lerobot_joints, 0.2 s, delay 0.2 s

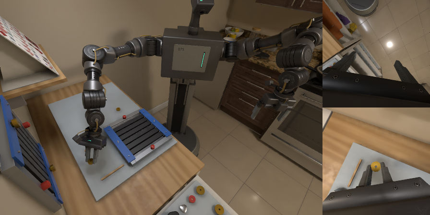R joints 99 43 -123 73 -44 -6 -48, 711 -447 936, 49 -8 -87, -15 -99 1, 25. L joints 134 38 -131 102 -73 30 146, 518 346 1119, 0 0 -100, 0 100 0, 110. Torso joints 753. Base. Camera 1080 -122 1621, -75 -3 -66, -8 100 4
{"right_j1.pos": 99.2, "right_j2.pos": 42.5, "right_j3.pos": -122.6, "right_j4.pos": 73.0, "right_j5.pos": -44.1, "right_j6.pos": -6.2, "right_j7.pos": -48.2, "right_grip.pos": 23, "left_j1.pos": 133.5, "left_j2.pos": 37.8, "left_j3.pos": -130.7, "left_j4.pos": 101.6, "left_j5.pos": -72.6, "left_j6.pos": 30.2, "left_j7.pos": 146.3, "left_grip.pos": 100, "t1.pos": 752.5, "forward.pos": 0.0, "left.pos": 0.0, "turn_left.pos": 0.0}

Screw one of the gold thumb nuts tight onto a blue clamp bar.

{"right_j1.pos": 102.7, "right_j2.pos": 54.2, "right_j3.pos": -123.1, "right_j4.pos": 87.6, "right_j5.pos": -37.7, "right_j6.pos": 6.0, "right_j7.pos": -83.7, "right_grip.pos": 18, "left_j1.pos": 133.5, "left_j2.pos": 38.0, "left_j3.pos": -130.7, "left_j4.pos": 101.7, "left_j5.pos": -72.5, "left_j6.pos": 30.1, "left_j7.pos": 146.2, "left_grip.pos": 100, "t1.pos": 753.2, "forward.pos": 0.0, "left.pos": 0.0, "turn_left.pos": 0.0}
